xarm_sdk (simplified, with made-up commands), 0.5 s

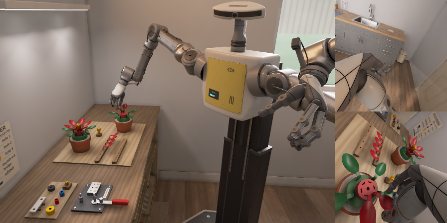R 260 -779 176, -1 -28 -96, 89 44 -14, 23, tips 14 24 135, 25 78 136, 6 49 125, -12 70 132. L 457 450 548, 68 -37 -63, -37 -92 13, 104, tips 9 10 133, 25 -112 135, 6 -113 135, -11 -113 131. Base. Camera 986 729 785, -56 -74 -37, -80 60 2
right.set_servo_cartesian([260.2, -779.2, 176.3, -171.8, 13.8, 118.5])
right.set_gripper_position(185)
right.move_thumb(14.2, 24.4, 134.6)
right.move_index(25.2, 77.7, 136.0)
right.move_middle(5.8, 48.6, 125.3)
right.move_ring(-11.8, 70.4, 132.1)
left.set_servo_cartesian([457.0, 449.7, 547.7, 168.4, -49.7, -13.2])
left.set_gripper_position(850)
left.move_thumb(8.8, 9.9, 133.1)
left.move_index(24.9, -112.5, 134.8)
left.move_middle(6.5, -112.5, 135.3)
left.move_ring(-11.4, -113.3, 131.3)
base.move(0.0, 0.0, 0.0)

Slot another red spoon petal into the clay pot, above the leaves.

right.set_servo_cartesian([272.5, -761.5, 200.7, -171.8, 13.9, 129.7])
right.set_gripper_position(182)
right.move_thumb(13.9, 24.9, 134.0)
right.move_index(25.2, 77.8, 135.0)
right.move_middle(5.8, 49.4, 125.3)
right.move_ring(-11.7, 70.5, 131.7)
left.set_servo_cartesian([456.5, 450.1, 547.6, 168.3, -49.8, -13.2])
base.move(-0.1, 0.1, 0.0)
